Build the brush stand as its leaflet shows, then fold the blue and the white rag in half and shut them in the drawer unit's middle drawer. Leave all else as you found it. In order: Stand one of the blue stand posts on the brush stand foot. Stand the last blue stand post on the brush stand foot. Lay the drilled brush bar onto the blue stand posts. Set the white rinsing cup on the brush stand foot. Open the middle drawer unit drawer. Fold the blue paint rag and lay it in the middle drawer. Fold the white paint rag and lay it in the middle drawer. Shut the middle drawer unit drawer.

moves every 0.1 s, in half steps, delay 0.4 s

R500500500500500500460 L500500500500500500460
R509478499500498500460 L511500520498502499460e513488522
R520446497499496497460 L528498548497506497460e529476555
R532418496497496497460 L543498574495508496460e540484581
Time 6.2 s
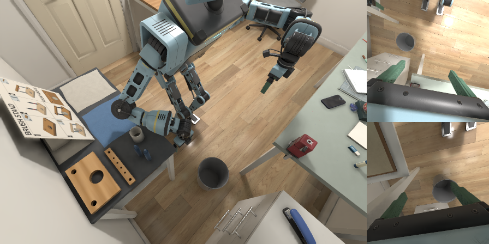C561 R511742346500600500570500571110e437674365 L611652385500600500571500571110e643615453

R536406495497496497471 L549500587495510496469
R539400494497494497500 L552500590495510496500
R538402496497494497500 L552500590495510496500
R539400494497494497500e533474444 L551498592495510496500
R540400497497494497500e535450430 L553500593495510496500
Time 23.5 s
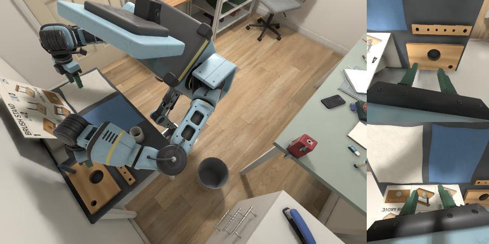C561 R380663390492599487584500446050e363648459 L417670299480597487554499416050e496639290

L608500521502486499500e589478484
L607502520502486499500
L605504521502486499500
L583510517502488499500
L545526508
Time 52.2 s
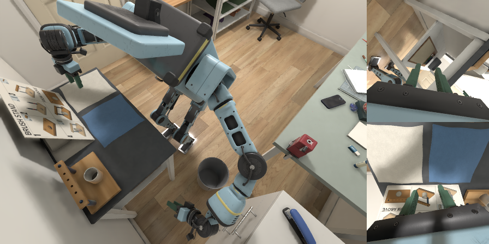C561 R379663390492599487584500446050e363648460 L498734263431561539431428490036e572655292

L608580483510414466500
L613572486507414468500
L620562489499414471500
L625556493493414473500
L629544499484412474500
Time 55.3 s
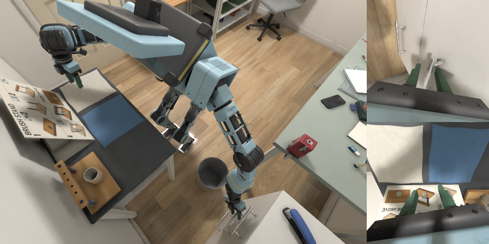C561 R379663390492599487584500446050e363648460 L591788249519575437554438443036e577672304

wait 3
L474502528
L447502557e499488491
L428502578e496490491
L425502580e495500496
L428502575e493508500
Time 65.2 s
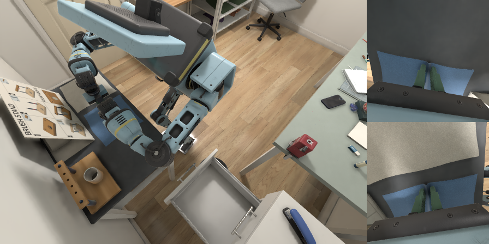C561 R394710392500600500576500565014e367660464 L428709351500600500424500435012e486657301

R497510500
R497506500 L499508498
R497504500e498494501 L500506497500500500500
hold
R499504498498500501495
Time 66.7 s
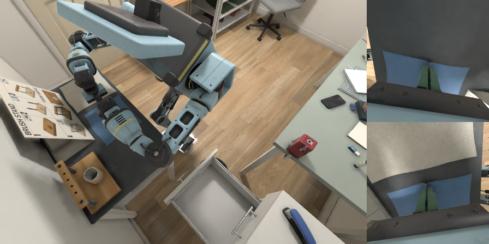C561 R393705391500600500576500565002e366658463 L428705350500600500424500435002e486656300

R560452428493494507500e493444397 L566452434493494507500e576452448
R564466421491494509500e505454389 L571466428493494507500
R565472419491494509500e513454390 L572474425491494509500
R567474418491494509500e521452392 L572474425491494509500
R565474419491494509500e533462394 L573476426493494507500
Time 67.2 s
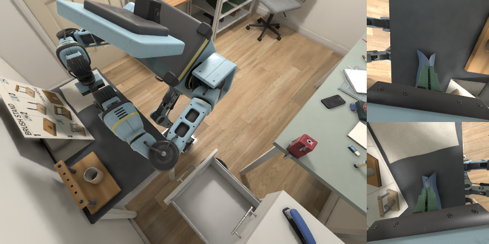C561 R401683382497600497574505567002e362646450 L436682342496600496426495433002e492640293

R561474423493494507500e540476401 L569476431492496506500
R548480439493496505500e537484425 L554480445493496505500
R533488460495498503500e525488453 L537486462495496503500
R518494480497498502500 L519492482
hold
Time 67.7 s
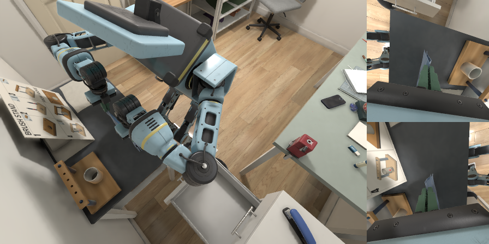C561 R418675360489599489570516570002e367633420 L456674322488599489430484430002e519635282

hold
hold
hold
hold
hold
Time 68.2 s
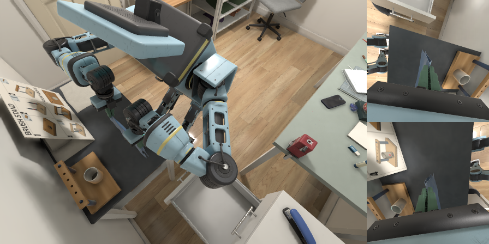C561 R425672352486598486568520571002e373630408 L463672315486598486432480429002e533633280

hold
hold
hold
hold
B500500502
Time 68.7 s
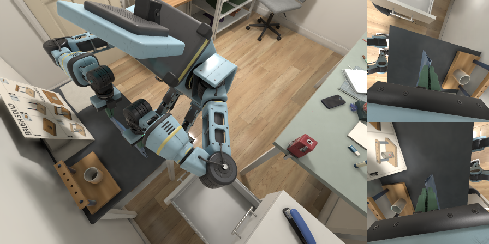C561 R425673352486598486568520571002e373630408 L463672315486598486432480429002e533633280

B501500508
B501501516
B502501525
B502501533
B503502540
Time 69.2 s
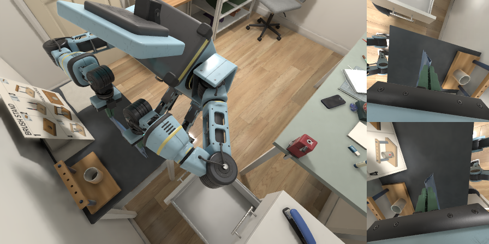C561 R425673352486598486568520571002e373630407 L464672315487598486432480429002e533633280

B503502546
B504502553
B504502559
B505503565
B505503569
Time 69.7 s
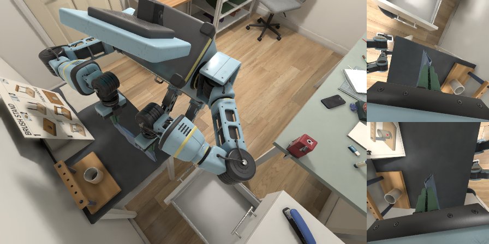C561 R433673342488598484559520578002e375630393 L476672309488598484441480422002e547633283

B505503573
B506503577
L500500500 B506503580
B506504581
B506504582
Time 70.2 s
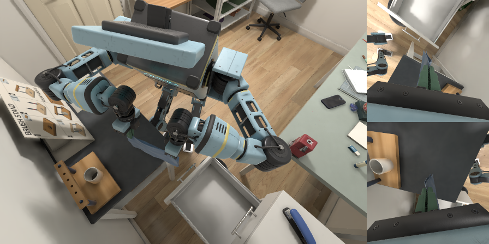C561 R454673324492598482538520590002e384630361 L503672303492598482462480410002e578633294

B506503581
B506503581
B505504580
B505504577
B505503574
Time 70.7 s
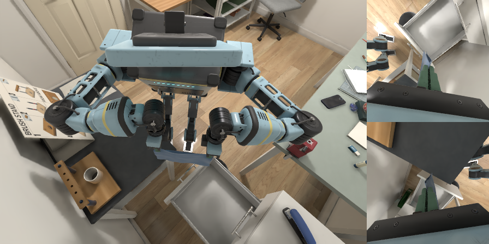C561 R485673310498598481509520598002e407630324 L539672305498598480491480402002e612633318

B505502570
B505502567
B505503561
B504503555
B503502548
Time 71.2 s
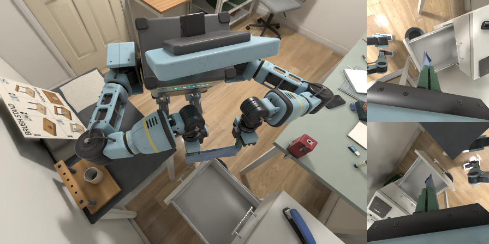C561 R518673306504598481480520596002e440630297 L571672317504598481520480404002e637633352

B503501541
B503501534
B502501527
B501501519
B501501510
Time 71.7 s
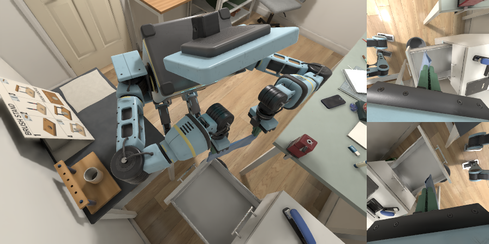C561 R542673310508598482460520590002e469630283 L591672331508598482540480410002e649633381

hold
hold
hold
hold
hold
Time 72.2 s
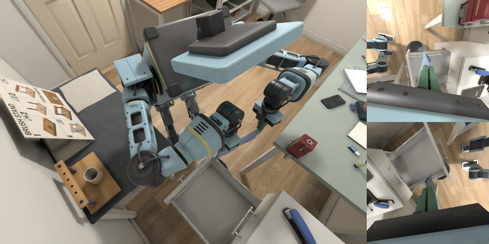C561 R550672312509598483453520586002e481630279 L597672337509598483547480414002e652633393

hold
hold
hold
hold
hold
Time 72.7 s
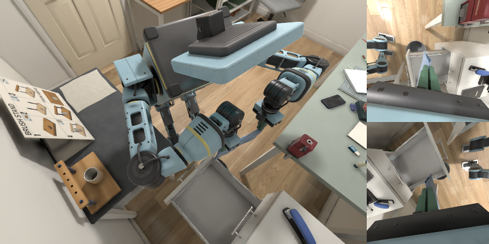C561 R550673312509598483453520586002e481630279 L597672337509598483547480414002e652633393

R486528482499496504500 L481528488502496501500
R469556464500494507500 L462556477503492502500
R460572453501492508500 L450572470505490504500
R458576449500490510500 L448578469505490504500
R457578450499490512500 L448580469505490504500
R457578450499490512500 L447578468505490504500
R458580449498492509500e454526501 L445578466505490504500e457542450
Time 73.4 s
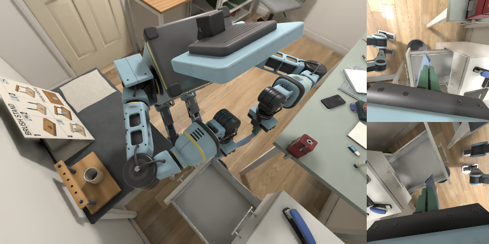C561 R546680307506598483450518585002e477634279 L592680334509598485550482415002e650636388

R458578449498492509500 L446580469505488504500e456542455
R457578448499490512500 L446580469504488505500
R457578450499490512500 L447580468502490504500
R459580452499490512500 L450582470503490502500
R462582454500492510500 L453584472505490504500
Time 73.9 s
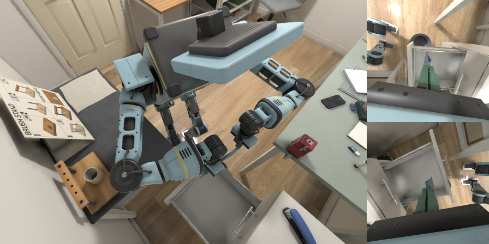C561 R534702293498598483441513580002e463643278 L577702325507599491559489420002e640649373

R469588462498492509500 L462588477505490504500
R474592471498494506500e496534509 L472592481
R483596480e506536509 L481598488500496500500
R489600484e510540513 L490600493e470540503
R496602492 L497602498e474538508
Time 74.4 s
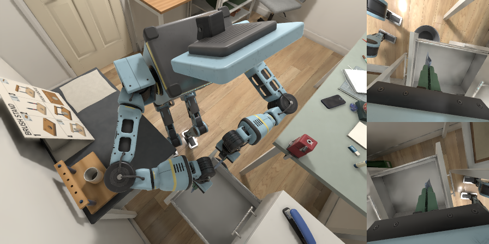C561 R523725280489598483433506574002e455651280 L563725317504600496567494426002e626663363

R500600497 L503600500
R501602498497500500500 L504602501
R505600494496500499500 L508600496498500499500
R519594482494500495500 L523594482494500495500
R534586465492502491500 L538586466490500493500
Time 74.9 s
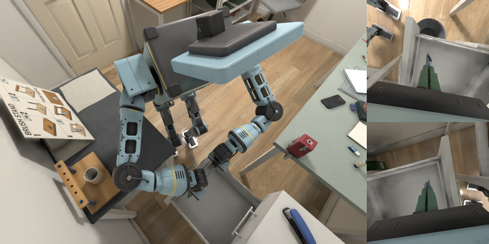C561 R519752276488598482432505573002e457662283 L559752314504600496569495427002e615675363

R547578450488502489500 L552578451488500489500e458518493
R554568445485500486500 L555572446487500488500e451514488
R551558448487500488500 L553560450487500488500
R545552454488500489500 L548552456488500489500
R538544459489502492500 L543544460492500491500
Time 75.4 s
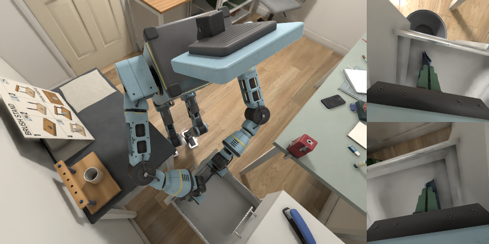C561 R524778271492597478432511572002e466677290 L564777308507599492568489428002e605686365

R531532468494502495500 L533534470
R521518478 L524520481
R512508491 L516508492
hold
L506500499
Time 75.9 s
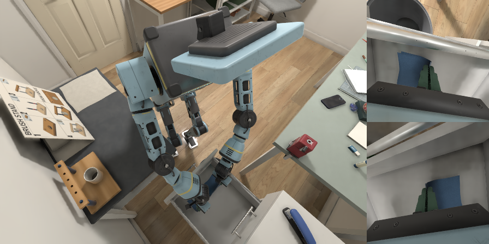C561 R536792258500595468433524570002e485687302 L576792296516597482566476429002e589690362

hold
hold
hold
hold
R498500499500500500534 L502500501500500500533
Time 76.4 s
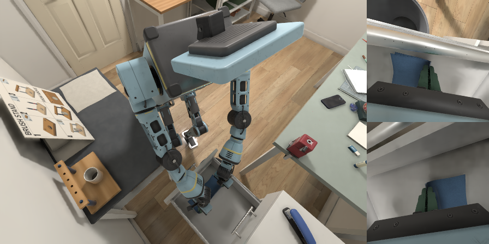C561 R538794256501595468433525570002e493689308 L578793294516597482566476429002e582690361

hold
hold
R502498501 L498498499
hold
hold
hold
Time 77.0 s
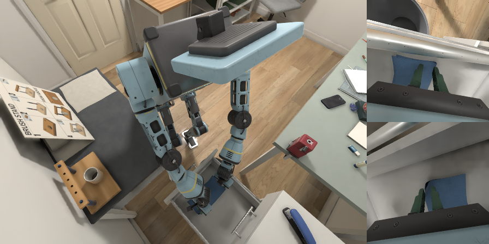C561 R538794256501595468434525571023e493689307 L578794294516597482566476429032e583690361

hold
R502492501 L500492500
R500472503502500501500 L498470503
R495454504e454466448 L495450506502500501500
R492440507502500501500e449458442 L493436510503500502500
R492422511505500504500 L492418511505500504500
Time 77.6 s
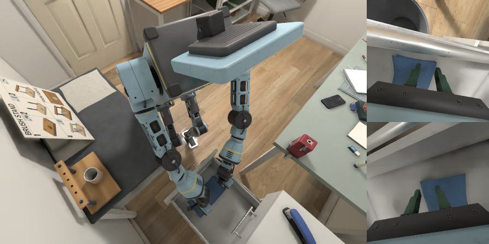C561 R538794256501595468434525571036e492689307 L578793294516597482566476429035e583690361

R492406517505500504500 L494402518505500504500e581454499
R498400523504502501500 L502396524503502502500
R502404531504504501500 L509400532503506502500
R508408539504504498500 L515402536503506502500
R512410547505504496500 L521402538502506501500
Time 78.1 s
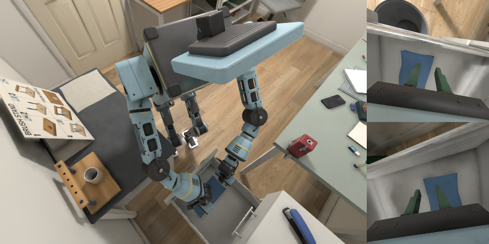C561 R536778258499595470433522571036e480680294 L576776297515598484567478429035e601685362

R514412548505506496500e483460480 L523404540500508500500e564446521
R514410548504506495500e489458482 L523404540503508500500
R514412548504506495500 L523404540503508500500
R514412548505506496500 L520404540502508501500
R514412548505506496500 L522406541502508501500
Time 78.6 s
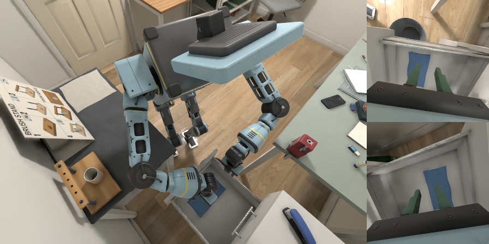C561 R538752269500596473436521574036e469667285 L580748306513598484563479426035e622672366

R516412549504506495500 L523404540500508500500
R514414548504506495500e510466490 L521404538501508498500
R514412548505504496500e514462491 L521404538503506500500e536442529
R514412548505504496500e518464493 L523404540502506501500e533440532
R514414548502506497500 L523404540502508501500
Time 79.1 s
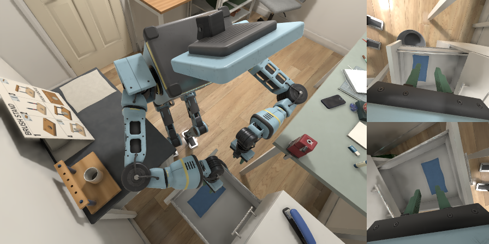C561 R541728282503597476441521578036e466658281 L586722317512598483558480421035e637657374

R514412548502506497500 L523404540503508500500
R514412548504506495500 L521402538501508498500
R514414548505506496500 L521406538500508500500
R512414547505504496500 L519414534502506501500
R512414547504504495500e532452501 L515432526502504501500
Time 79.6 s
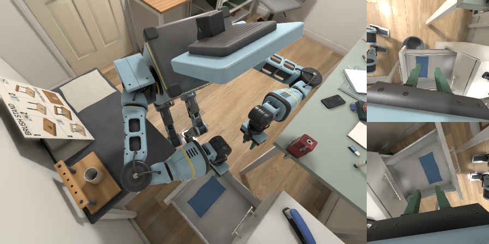C561 R545704295505598479446521582036e470648279 L592696328511598483552480417035e647643383

R512422541502506497500e527432500 L510454517502504501500
R510442533502504497500e520436503 L504480508
R506462522
R503484510
R502496501
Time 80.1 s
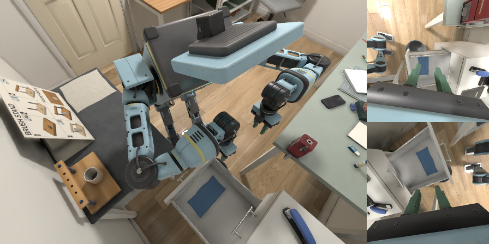C561 R549680308509598481452521585036e477638279 L597673337509598482548480414035e652631393

hold
hold
B499500498
B496499490
B490497478
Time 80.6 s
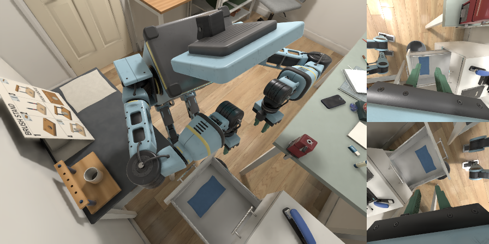C561 R550673312510598482453520586036e481629279 L597672338509598483547480414035e652630395

B483495465
B478493453
B474492443
B470492435
B467492429
B465491426
